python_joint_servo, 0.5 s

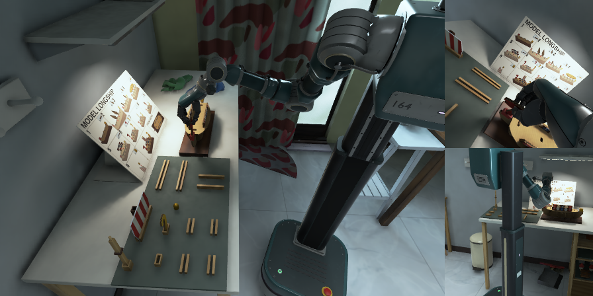R joints -40 9 84 113 45 -75 2, 35 -602 177, 3 4 -100, 43 -90 -3, 4, tips 17 40 124, 22 59 124, 5 58 122, -12 67 121, -27 70 109. Torso joints 796. Base. Camera 653 -196 695, -68 -30 -67, -41 91 1
arm.servo_j([-0.690, 0.163, 1.464, 1.968, 0.789, -1.305, 0.026])
arm.gripper.move(0.004)
arm.move_thumb(0.017, 0.040, 0.124)
arm.move_index(0.022, 0.059, 0.124)
arm.move_middle(0.005, 0.058, 0.122)
arm.move_ring(-0.012, 0.067, 0.121)
arm.move_little(-0.027, 0.070, 0.109)
torso.move(0.796)
base.move(0.000, 0.000, 0.000)

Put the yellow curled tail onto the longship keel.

arm.servo_j([-0.706, 0.198, 1.486, 2.026, 0.801, -1.375, 0.086])
arm.gripper.move(0.020)
arm.move_thumb(0.016, 0.029, 0.124)
arm.move_index(0.022, 0.064, 0.124)
arm.move_middle(0.005, 0.064, 0.124)
arm.move_ring(-0.012, 0.071, 0.121)
arm.move_little(-0.028, 0.071, 0.109)
